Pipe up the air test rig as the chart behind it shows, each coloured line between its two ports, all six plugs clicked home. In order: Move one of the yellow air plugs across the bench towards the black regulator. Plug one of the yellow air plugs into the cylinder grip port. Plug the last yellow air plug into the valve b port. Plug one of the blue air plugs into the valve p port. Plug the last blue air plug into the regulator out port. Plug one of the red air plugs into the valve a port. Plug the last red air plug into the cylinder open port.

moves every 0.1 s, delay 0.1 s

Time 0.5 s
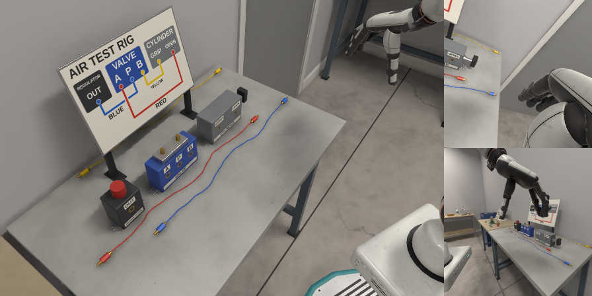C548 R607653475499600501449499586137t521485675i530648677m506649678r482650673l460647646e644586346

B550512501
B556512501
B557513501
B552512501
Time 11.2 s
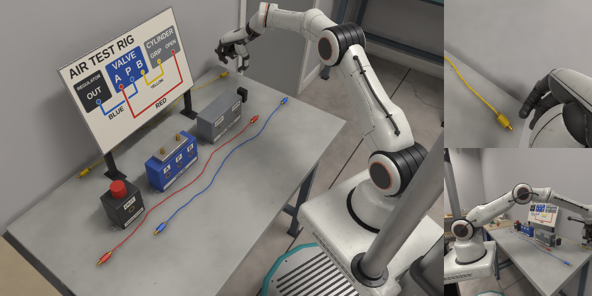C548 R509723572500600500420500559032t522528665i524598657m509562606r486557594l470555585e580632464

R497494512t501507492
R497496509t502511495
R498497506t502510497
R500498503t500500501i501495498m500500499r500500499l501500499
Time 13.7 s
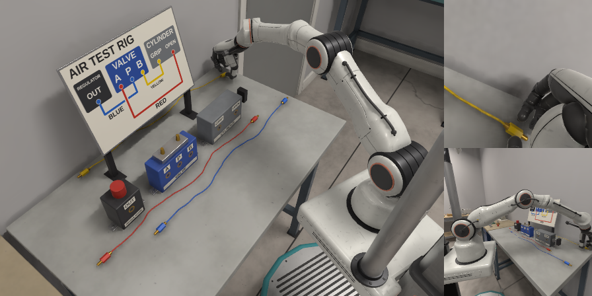C548 R502735574500600500438500578014t524542655i525591656m509562605r486557594l469556585e573638464

R500499499
R500501499
R500503499
R500504499
R500503499
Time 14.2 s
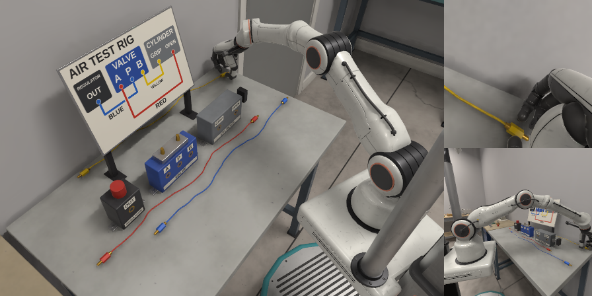C548 R501736574500600500438500578014t524542655i525591656m509562605r486557594l469556585e573639464

R501503499
R501503500
R501504500
R501504499
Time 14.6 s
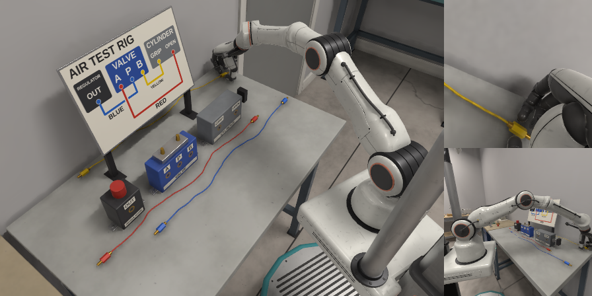C548 R501738574500600500438500578014t524542655i525591656m509562605r486557594l469556585e572640465

R501499499i499501501
Ri499502502
hold
hold
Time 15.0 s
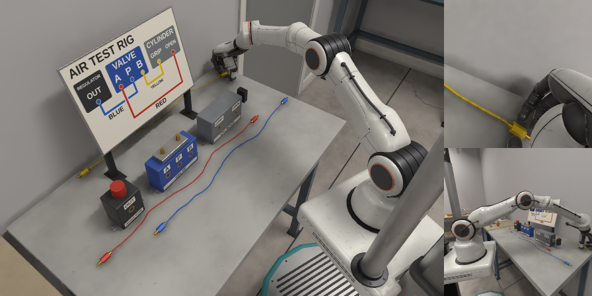C548 R501738574500600500438500578014t524541655i525591656m509562605r486557594l469556585e572640465

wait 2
R502499499t500505500i500496501
R502499499500500499500
R502499499t500504500i501495500
Rt500503500i501494500
hold
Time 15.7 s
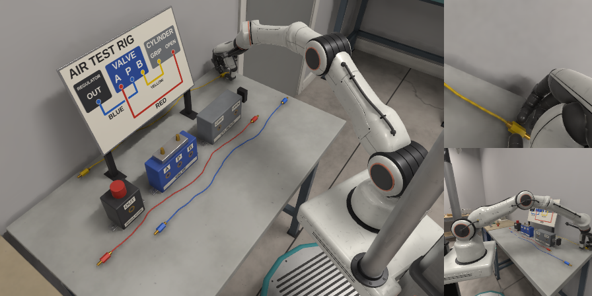C548 R502738574500600500438500578008t524546655i525588657m509562605r486557594l469556585e572640465

Rt500503500i500495500
Rt500503500i500495500
Rt500499499i500499499
Rt501502498i501497498m500500499r500500499l501500499
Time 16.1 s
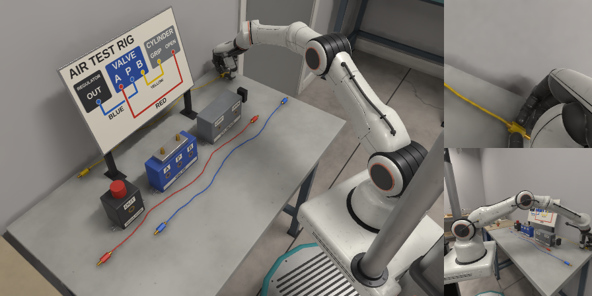C548 R502738574501600500438500578003t524549655i525582657m509562605r486557594l469556585e572640465

Rm500500497r500500497l501500497
Rt501504499i501496499m500500497
Rt500504499i500496499m500500497r500501497l500500498
R501497499
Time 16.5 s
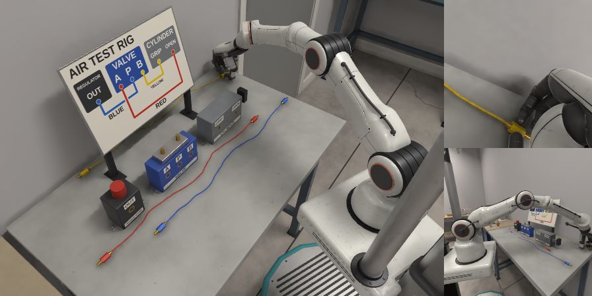C548 R502738574501600500438500578002t525548654i526581656m509562602r486557591l470556582e572640465

R501494499l500500499
R501490499t501504499
R501487499i501496499
R500483500t501505498i501496498m500500499r500500499
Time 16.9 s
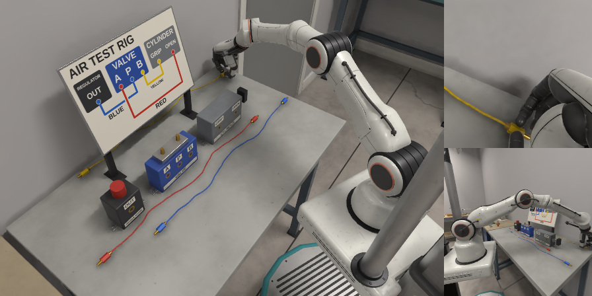C548 R502735573500600500438500578000t525550654i526580656m509562601r486558590l469556581e573638464

R500481500i501495498l501501499
R501486499t500506497i500494497m500500498r500500498l501501498
Rt500507497i501494497
Ri501493497m500500498
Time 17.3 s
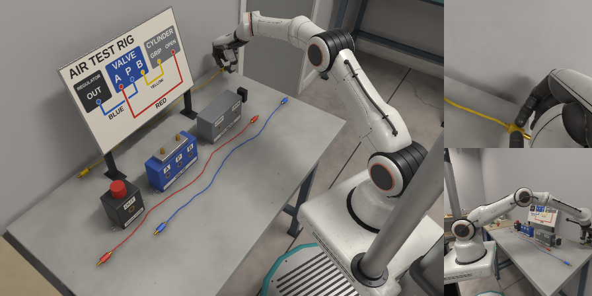C548 R502729574501600500438500578000t525550654i526579657m509562599r486558588l470557580e573636463

Rt501508497r500501499l500500499
R502499499t501509497i502492496
R508499496500504500500t501510496i502491495m500500499r500501498
R515499492500509501500
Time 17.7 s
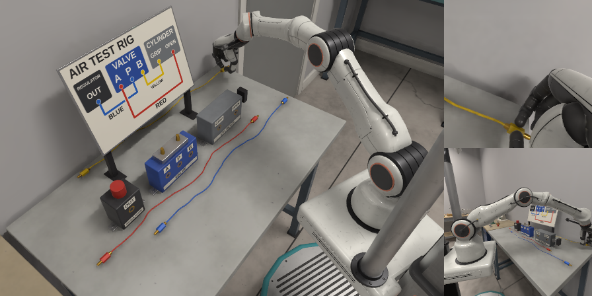C548 R502729573501600500438500579000t525550655i526579657m509562598r486559587l469557579e573636463

R522498488501514501500t501511495i502489494m500500498l501500499
R528498485501517500500
R530497483500518499500
R530496481500519499500t501512494i502488493m500501499r500500498l500501499
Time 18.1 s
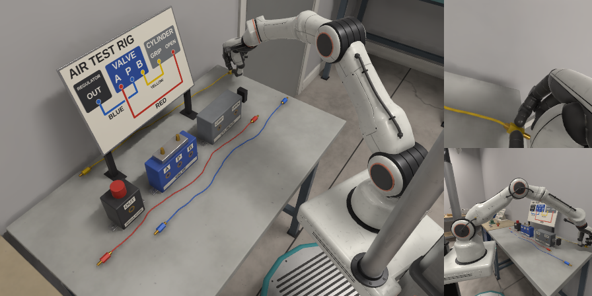C548 R512729568499600501458499591000t525551655i527579657m509562596r486559586l470557578e576625458

R529495480500519499500
R530495479499519498500t501513494i502487493m500500498l500501498
R532494477499520498500
R535493474499522498500t501515493i501486492m500500499r499501499
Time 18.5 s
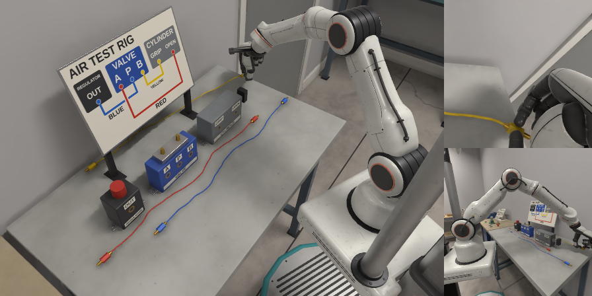C548 R526727560498600501486499599000t525551655i528579657m509563594r486559584l469558576e580613449

R538492471499525498500
R541492469499527498500t501516492i502485491m500501499r500501499l501500499
R542492469499527498500
R542492469499526498500t502517492i503484491m500500498r500501498
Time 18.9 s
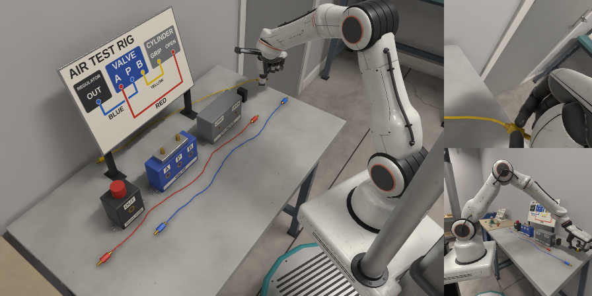C548 R542724547498600501524500597000t525551655i526579657m509563593r486560583l469558575e584604440

R540491468499526498500
R538491465499526498500t502518491i503483490m500500499l500501499
R533490461498523498500
R523489455498518498500t502519490i503482489m500501499r500500499l500501499
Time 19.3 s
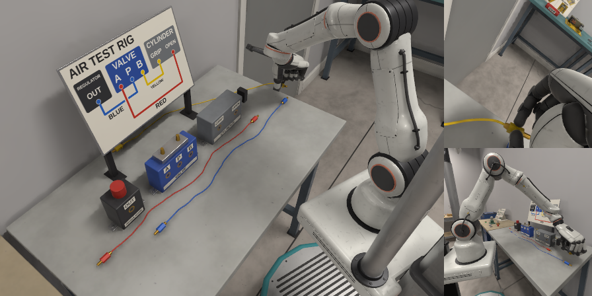C548 R560721533498600502559500581000t525551655i531579657m509563591r486560581l469559574e588597431

R512487448498514498500
R500486443498508498500t503520489i500481488m500500498r500501498l500500499
R492487442498503498500
R488487441
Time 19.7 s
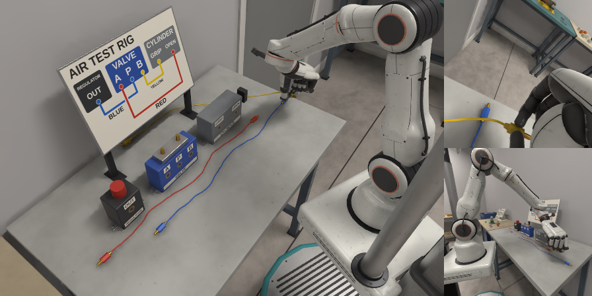C548 R563715510499600502572499570000t524551655i526579657m509564590r486561580l469559573e593591418

R487487440
R486487440
R484488442
R480489442498499500500
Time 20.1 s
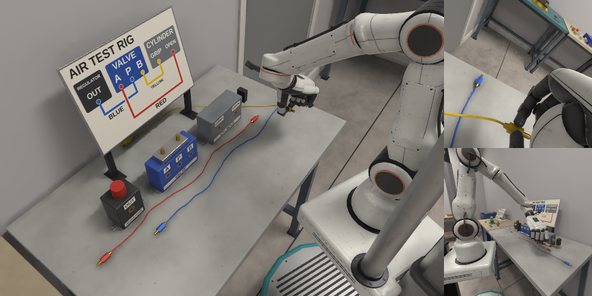C548 R557710484500600502572498569000t524551655i527579657m509563589r486561580l469559573e599587403

R477492443498498500500
R473495447497498500500
R468496448497497500500
R466497449497496500500
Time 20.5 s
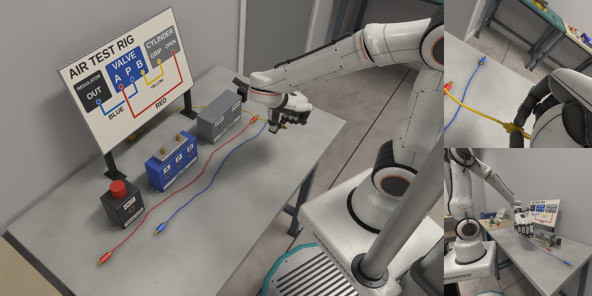C548 R547707460501600503571498571000t524551655i527579657m509563589r486561580l469559573e604585396

R465498450497496501500
R464498449497496501500
R465498450497496501500
R464498449497496501500
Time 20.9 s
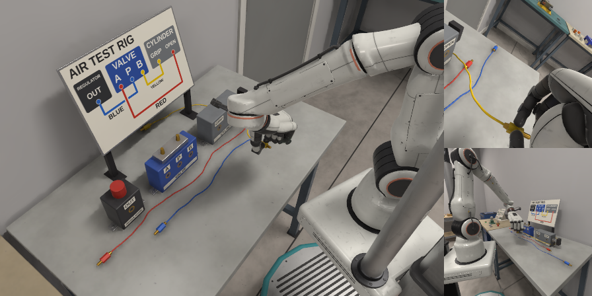C548 R531706438501600502566498575000t524551655i527579657m509563589r486561580l469559573e599586395

R465498450498497500500
R465498449498496500500
R465497449497495501500
R466495448497495501500
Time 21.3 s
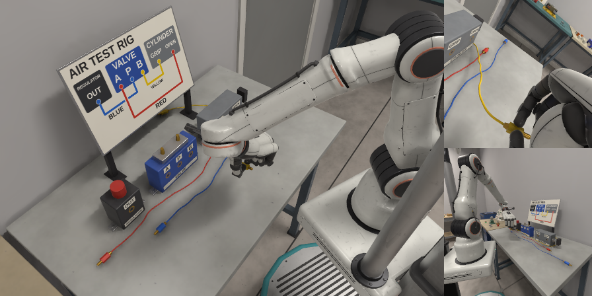C548 R516705416501600502562497578000t524551655i527579657m509563589r486561580l469559573e588588391

R468492448498495501500
R472488447498493501500t504520489m500501500
R476483446498491501500
R480478445498490501500
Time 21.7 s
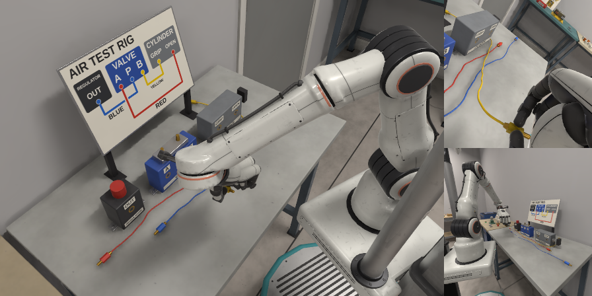C548 R503701393501600502555498583000t524551655i527579657m509564589r486561580l469559573e579591385

R482476445498490501500
R482475445498489500500
R482474445498489500500
R483475446499490501500
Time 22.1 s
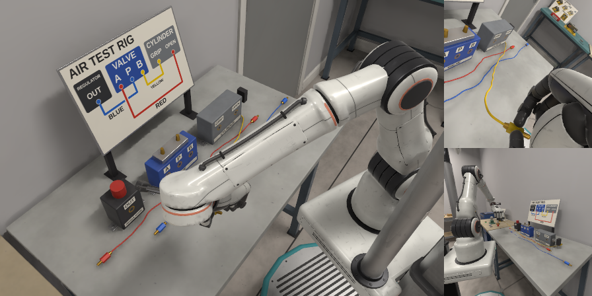C548 R495690369501600501542498591000t525551655i527579657m509564589r486561580l469559573e575594377

R483475446499490501500
R483475444499489500500
R483476445498489500500
R483476447498489500500
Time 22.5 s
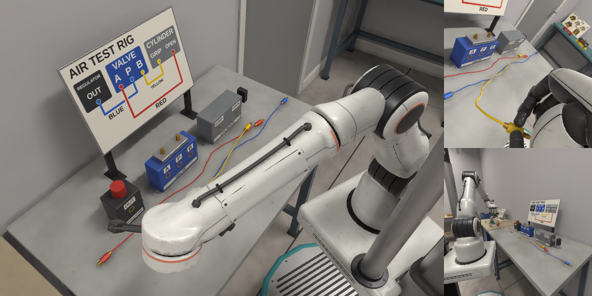C548 R488680345501600502528498596000t525551655i527579657m509564589r486561580l469559573e570599367

R485477451499490501500
R488482459499492501500
R490485467498493500500
R493489477498495500500
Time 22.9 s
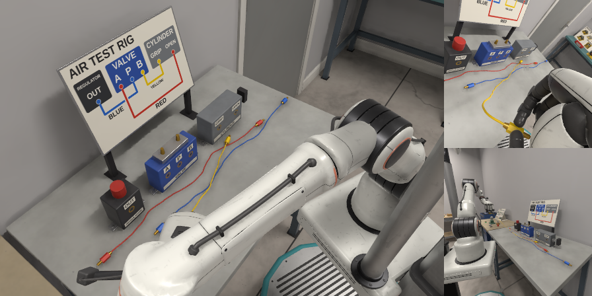C548 R482671326501600502515498599000t525551655i527579657m509564589r486561580l469559573e564608356

R496493485499497501500
R498496493
hold
hold
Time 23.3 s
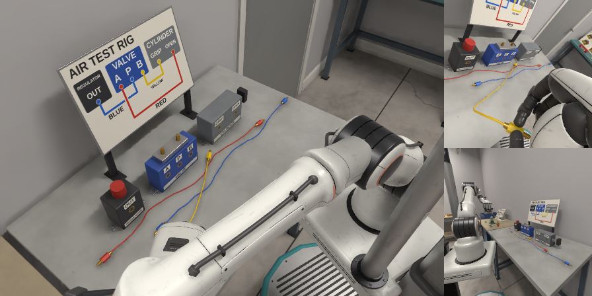C548 R480668320500600501511499599000t525551655i527579657m509564589r486561580l469559573e561613351

hold
hold
hold
R501500503
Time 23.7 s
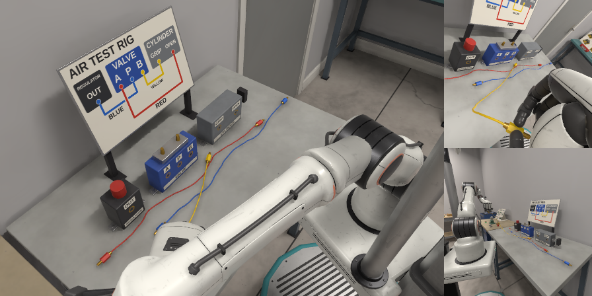C548 R480668320500600501511499599000t525551655i527579657m509564589r486561580l469559573e561613352

hold
hold
hold
R501505504500504500500
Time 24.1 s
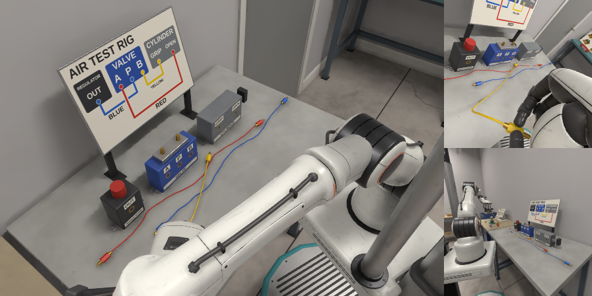C548 R480669320500600501511499599000t525551655i527579657m509564589r486561580l469559573e561612352

R501511506500510500500
R500518509500515500500
R500523511499519500500
R501529513499523500500
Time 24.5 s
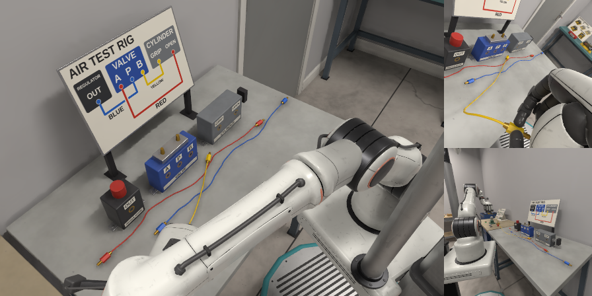C548 R480675323500600501528499596000t525551655i527579657m509564589r486561580l469559573e559615352

R502531514500525500500t505520489
R502533515500527499500
R501533515499527499500
R501533515499527500500
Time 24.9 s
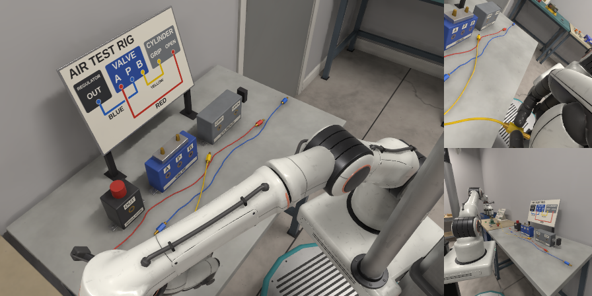C548 R480689328500600501563500578000t525551655i527579657m509564589r486561580l469559573e551620354

R502533515500527500500
R502532514499527500500
R502532514499527500500
R502532514499526501500
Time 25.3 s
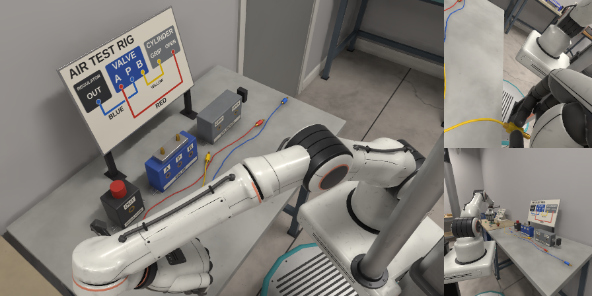C548 R480704334500600501589499545000t525551655i527579657m509564589r486561580l469559573e545625358

R501531514499526501500
R501532514498527501500
R501531514498526501500
R501531513498525501500
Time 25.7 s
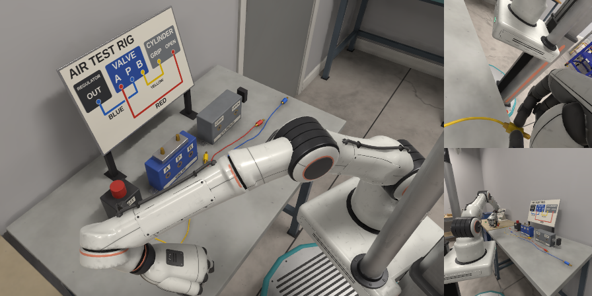C548 R480719340500600502600499505000t525551655i527579657m509564589r486561580l469559573e541627365

R501530511498522501500
R501530508498515501500
R501526505498508502500
R501518502
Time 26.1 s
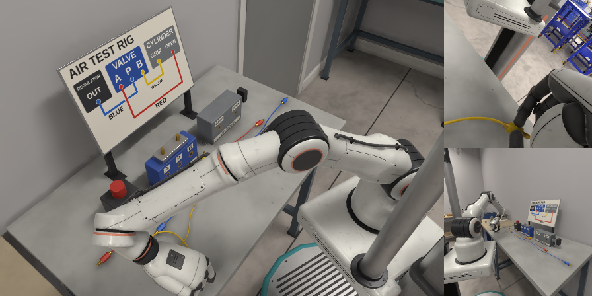C548 R480732344501600501597499477000t525551655i527579657m509564589r486561580l469559573e538628371

R500509501
R500503501499500501500
hold
hold
